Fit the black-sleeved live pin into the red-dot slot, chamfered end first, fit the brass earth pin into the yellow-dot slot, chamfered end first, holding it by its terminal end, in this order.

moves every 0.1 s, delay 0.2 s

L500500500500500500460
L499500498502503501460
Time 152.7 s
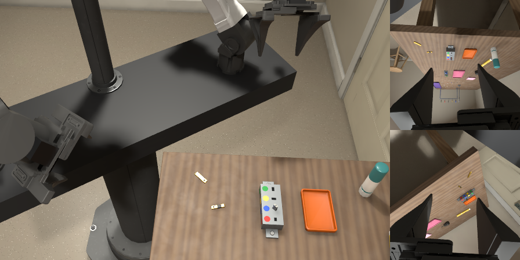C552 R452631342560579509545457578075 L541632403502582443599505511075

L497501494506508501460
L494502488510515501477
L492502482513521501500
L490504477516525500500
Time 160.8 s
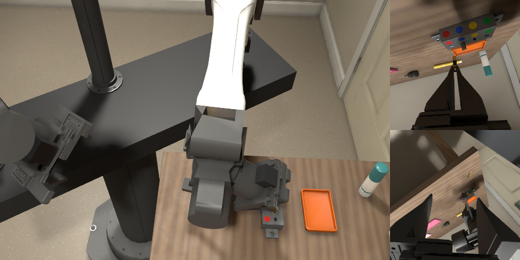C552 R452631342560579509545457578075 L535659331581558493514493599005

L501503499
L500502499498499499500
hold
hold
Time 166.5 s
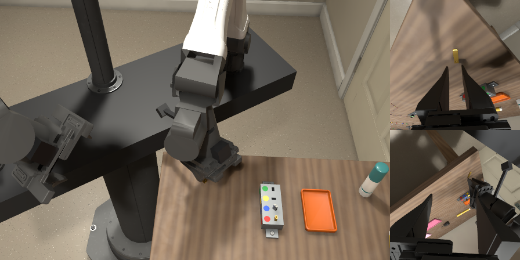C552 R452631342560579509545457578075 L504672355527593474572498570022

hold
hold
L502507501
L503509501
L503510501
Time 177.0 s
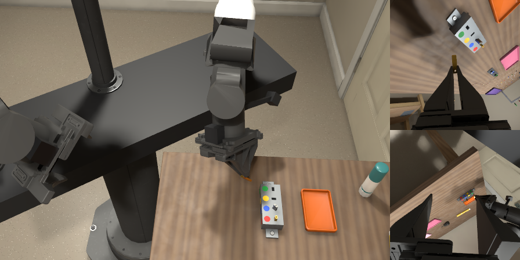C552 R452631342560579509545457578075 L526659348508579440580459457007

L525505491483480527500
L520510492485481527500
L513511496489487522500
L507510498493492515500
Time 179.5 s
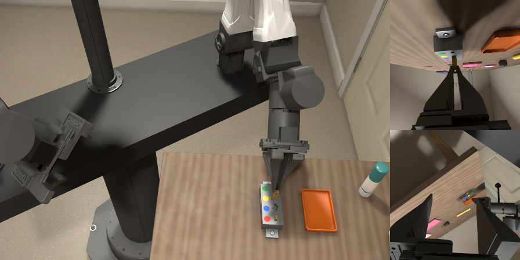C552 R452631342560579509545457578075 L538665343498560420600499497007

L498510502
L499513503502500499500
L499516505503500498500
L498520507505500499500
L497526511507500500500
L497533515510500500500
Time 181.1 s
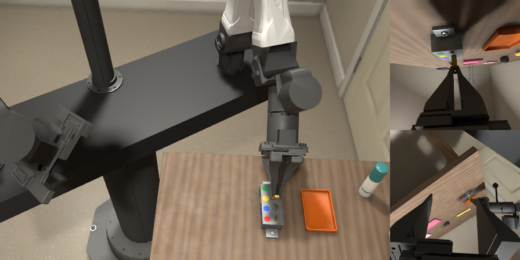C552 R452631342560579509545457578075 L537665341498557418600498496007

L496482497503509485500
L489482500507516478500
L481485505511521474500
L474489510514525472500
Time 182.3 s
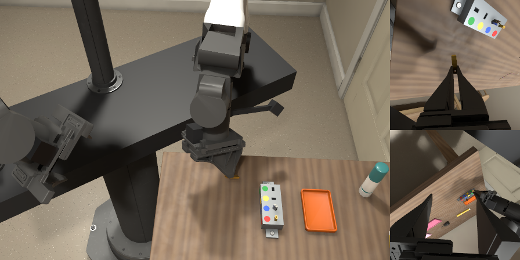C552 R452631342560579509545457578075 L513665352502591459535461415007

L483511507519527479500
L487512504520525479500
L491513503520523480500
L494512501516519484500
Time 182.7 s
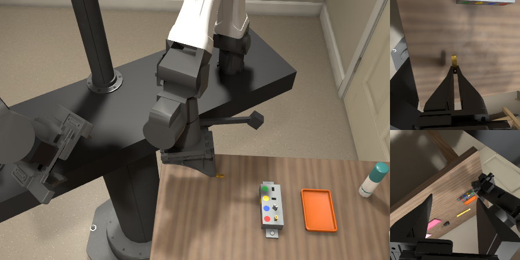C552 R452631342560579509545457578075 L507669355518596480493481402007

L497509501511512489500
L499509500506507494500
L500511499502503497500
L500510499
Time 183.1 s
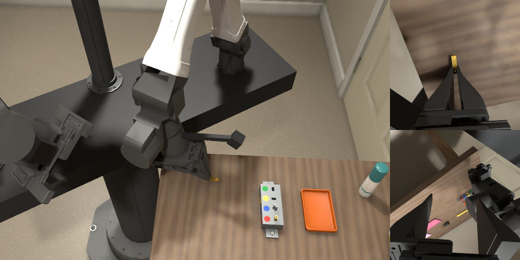C552 R452631342560579509545457578075 L505673356529595492474499403007

L499509500500501499515
hold
hold
hold
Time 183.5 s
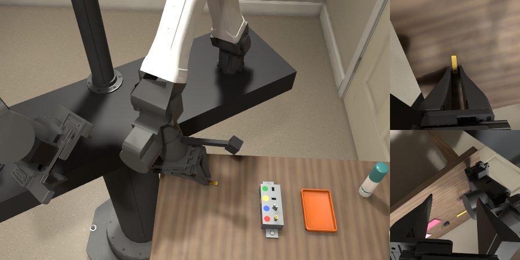C552 R452631342560579509545457578075 L505675355529595491474498403022

L501504502501501498500
L500501502500501495500
L500497501499500491500
L499495500497500487500
L498493498496500484500
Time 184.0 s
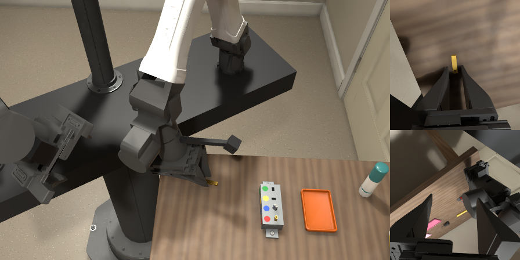C552 R452631342560579509545457578075 L505674356534593490474499404022

L498493498495501482500
L498494498495501483500
L498496500496501486500
L498497500498500490500
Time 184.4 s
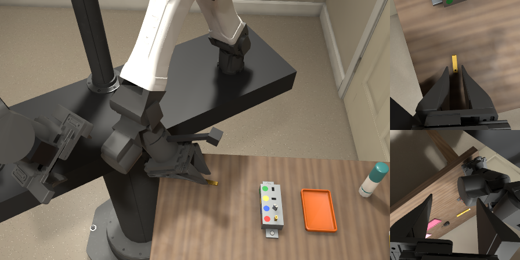C552 R452631342560579509545457578075 L504671355553583484473499404022

hold
L499499499499500497500
hold
hold
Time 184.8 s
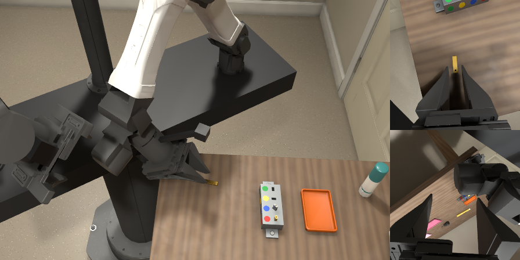C552 R452631342560579509545457578075 L504670355559579482473499404022

hold
L500508501
L501515501500500499500
L501515501
L501510502500500499495
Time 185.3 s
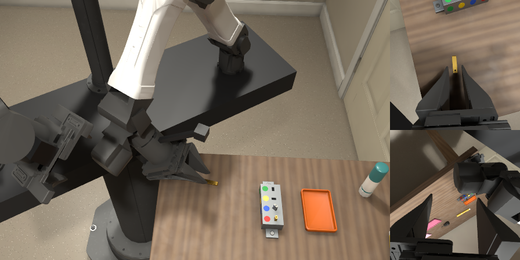C552 R452631342560579509545457578075 L504672355559578482473498404022

L501507502
L501508502501500500495
hold
L500508502501500500496
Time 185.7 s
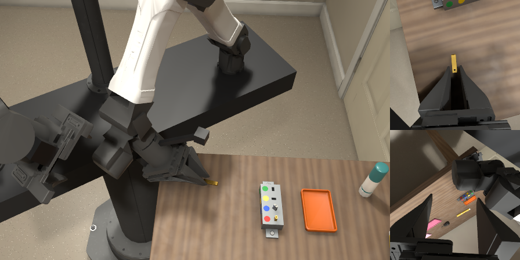C552 R452631342560579509545457578075 L504674355559578482473498404013

hold
L499508502501500500497
hold
L500508501
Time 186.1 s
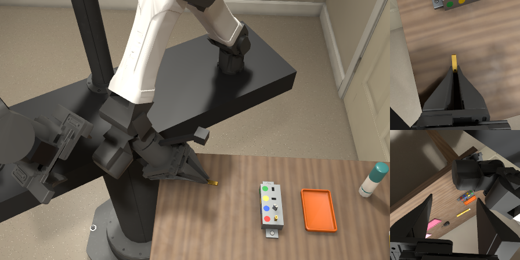C552 R452631342560579509545457578075 L504674355560578482473498404007

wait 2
L501500501496496506500
L502492500491491512500
L504486499486486519500
L506481496481483523500
L509481495479480525500
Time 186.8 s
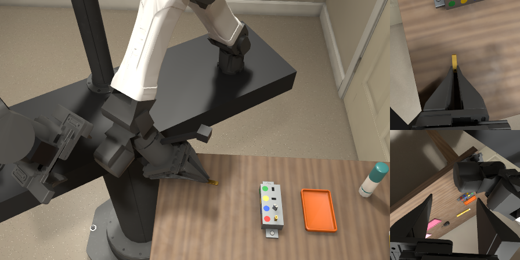C552 R452631342560579509545457578075 L505672355554582481480491403007

L511483495479479526500
L514484495480478526500
L517484495481478525500
L520485494481478525500
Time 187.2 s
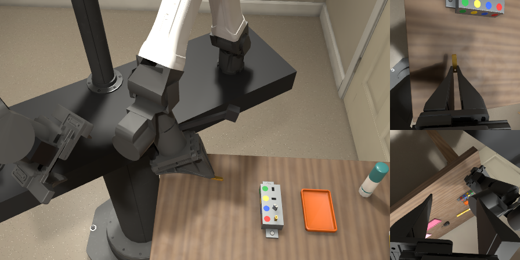C552 R452631342560579509545457578075 L509666353533589470512464408007

L523486493480477525500
L523488492480476524500
L523489490480476524500
L525491490481477524500
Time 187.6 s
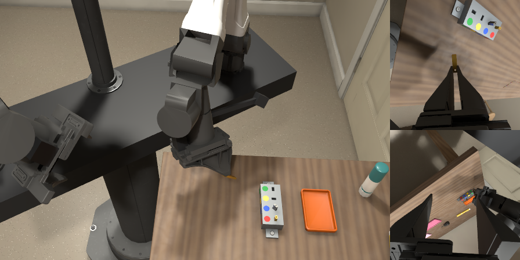C552 R452631342560579509545457578075 L517661351516588454552453428007

L528492489481477524500
L529495489481477524500
L529498489481478525500
L527505491482479527500
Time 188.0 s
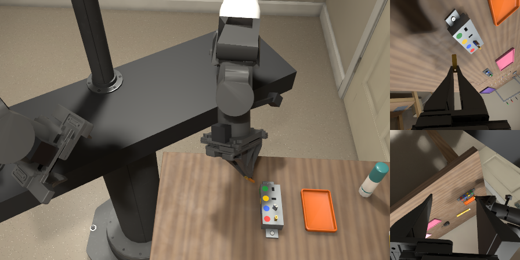C552 R452631342560579509545457578075 L527659347507578438584461461007

L522510492484482528500
L514510495488487523500
L506509497494493515500
L502507500497496509500
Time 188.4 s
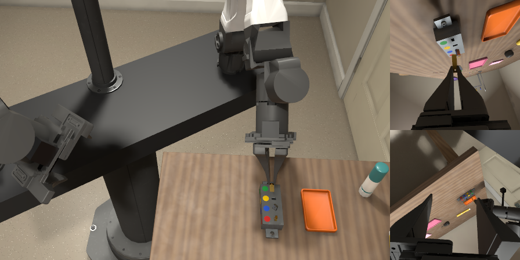C552 R452631342560579509545457578075 L537661343501563423599489492007

L500506501
hold
hold
hold
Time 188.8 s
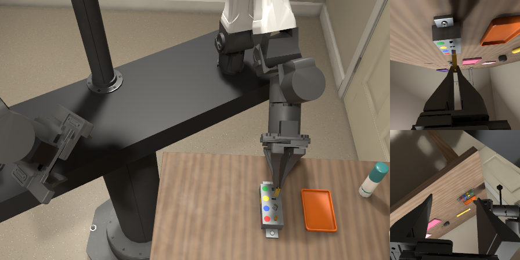C552 R452631342560579509545457578075 L538662343499560420600498497007

L500506501501500502500
L500508501
L499508501501500502500
L499506501
L499506501500499502500
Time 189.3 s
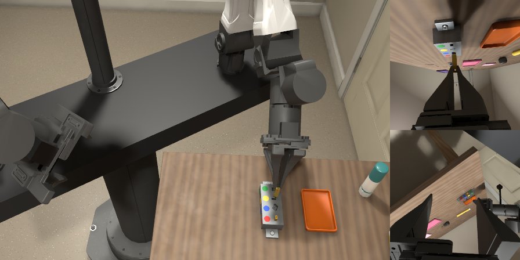C552 R452631342560579509545457578075 L538663343498561421600499497007

L499506500
L500506500
hold
hold
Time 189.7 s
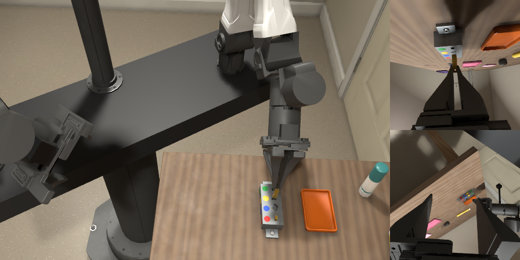C552 R452631342560579509545457578075 L538664343498561421600500497007

L499503501500500501500
L499502501
L499499500499500500500
L499496499498500499500
L499501500499500500500
L499506501500500500500
L499508500500500500500
L499509500
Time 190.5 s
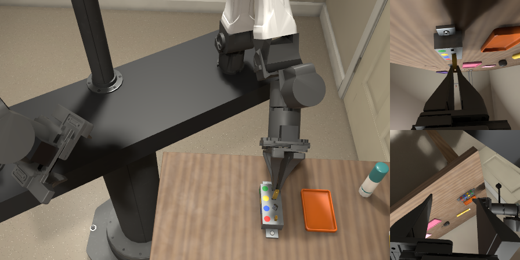C552 R452631342560579509545457578075 L538665343498561421600500497007

L499508501501500500500
hold
hold
L498510505503500501500
L496512507504500502500
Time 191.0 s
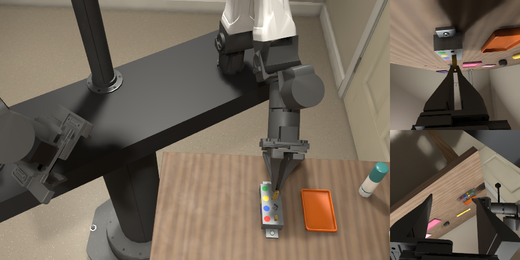C552 R452631342560579509545457578075 L538665343498560420600500497007

L493514511505501503500
L492517514507501503500
L493516512506501502500
L495515510505501502500
hold
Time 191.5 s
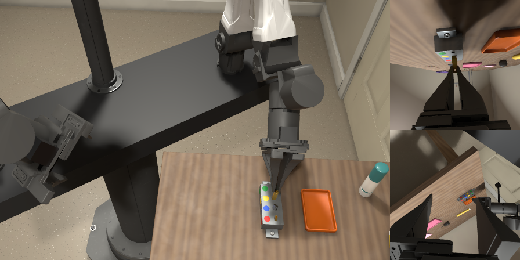C552 R452631342560579509545457578075 L537666343498560420600500497007

L495514510
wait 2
L498510507504500500500
L500509505502500499500
L500512506503500499500
L498516508504500500500
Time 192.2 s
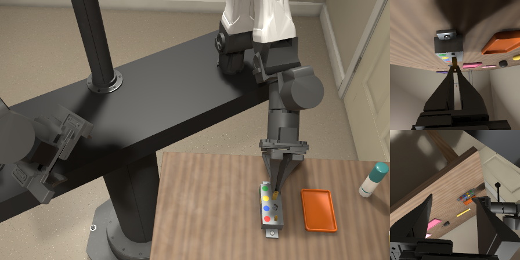C552 R452631342560579509545457578075 L538666343498560420600499497007

L498520511506500500500
L498525515508500500500
L497530522511500501500
L495533527514499502500
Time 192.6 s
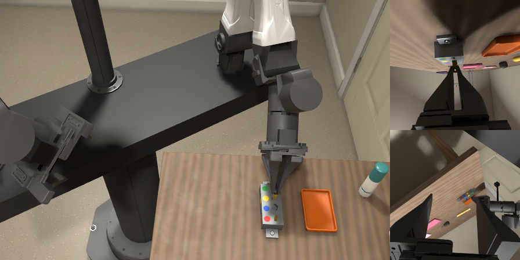C552 R452631342560579509545457578075 L538668343498561420600499497007

L494532528
L495532529514499502500
hold
hold
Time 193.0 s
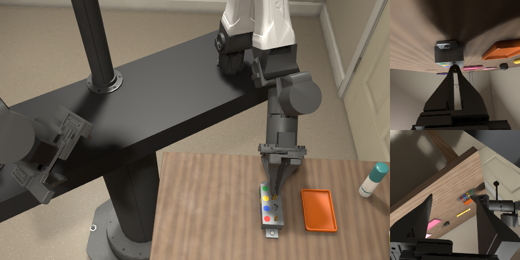C552 R452631342560579509545457578075 L538670343498561420600499497007

L498515514508499501500
L501501503501500500508
L502498501500500500500
L501497501
L501489500500500499500
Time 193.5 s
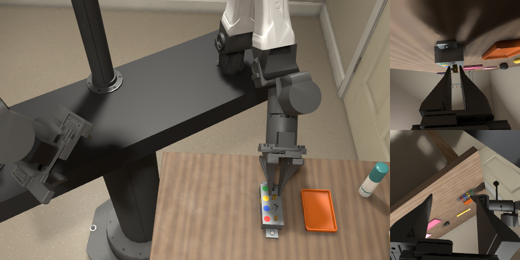C552 R452631342560579509545457578075 L538669343498560420600499497015

L501478499
L501468500502498498500
L501463504507497497535
L499463514512496497500
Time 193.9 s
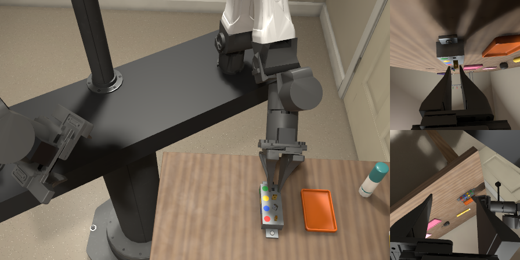C552 R452631342560579509545457578075 L538663344500564423600498498015

L496467523515496497500
L495473529517497497500
L495478529517498496500
L495484526518498497500
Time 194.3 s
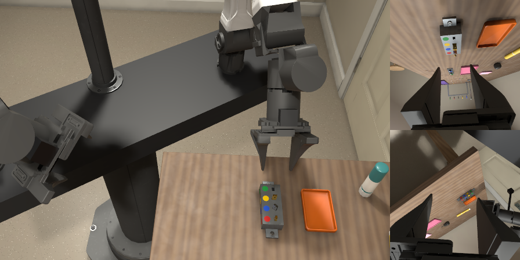C552 R452631342560579509545457578075 L537654352504577436600495501050

L496489523519499497500
L497492516516499498500
L499497509511499498500
L499499505507499499500
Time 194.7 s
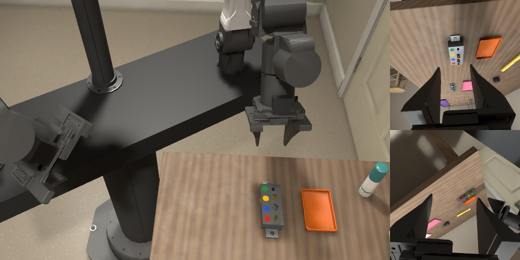C552 R452631342560579509545457578075 L535649361508590456600491500050

hold
hold
hold
hold
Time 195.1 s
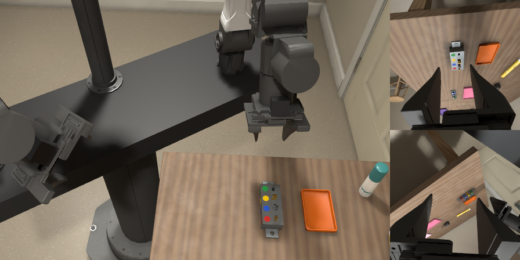C552 R452631342560579509545457578075 L535649363508592461600491500050

hold
hold
hold
hold
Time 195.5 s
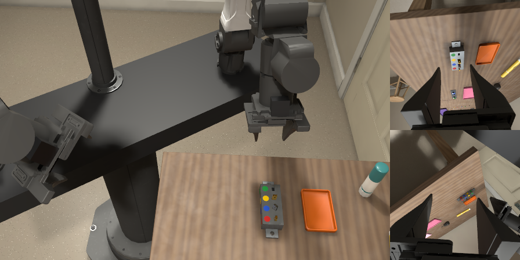C552 R452631342560579509545457578075 L535649363508592461600491500050

hold
hold
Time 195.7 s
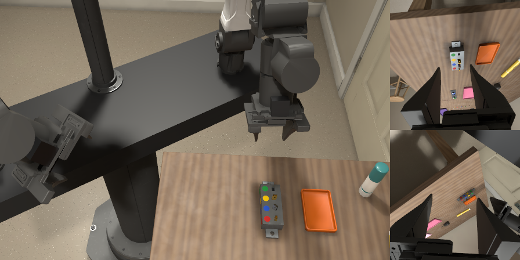C552 R452631342560579509545457578075 L535649363508592461600491500050

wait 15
L500500500
done
